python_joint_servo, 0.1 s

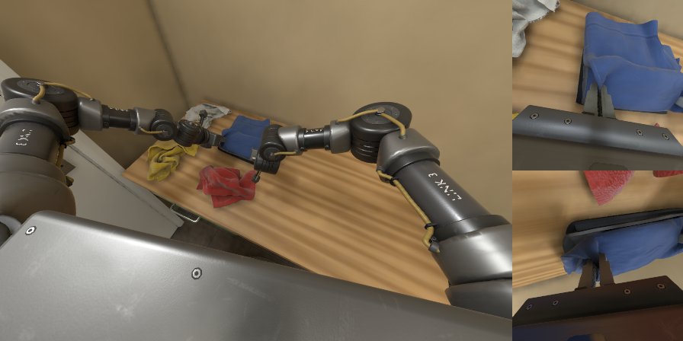R joints 83 -8 -113 85 -57 -50 -2, 584 79 872, 70 15 -70, -6 99 16, 8. L joints 86 49 -122 100 -11 -22 -70, 631 281 872, 63 -31 -71, -33 -94 11, 4. Torso joints 760. Base. Head 12 56. Camera 120 15 1443, 55 12 -83, 21 -98 0
right.servo_j([1.441, -0.135, -1.971, 1.482, -1.003, -0.874, -0.026])
right.gripper.move(0.008)
left.servo_j([1.498, 0.856, -2.129, 1.745, -0.196, -0.388, -1.224])
left.gripper.move(0.004)
torso.move(0.760)
base.move(0.000, 0.000, 0.000)
head.move(0.209, 0.979)

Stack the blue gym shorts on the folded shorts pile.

right.servo_j([1.438, -0.140, -1.978, 1.485, -1.006, -0.896, -0.020])
right.gripper.move(0.007)
left.servo_j([1.490, 0.863, -2.131, 1.755, -0.174, -0.406, -1.246])
left.gripper.move(0.000)
base.move(0.000, 0.000, 0.001)
head.move(0.211, 0.976)
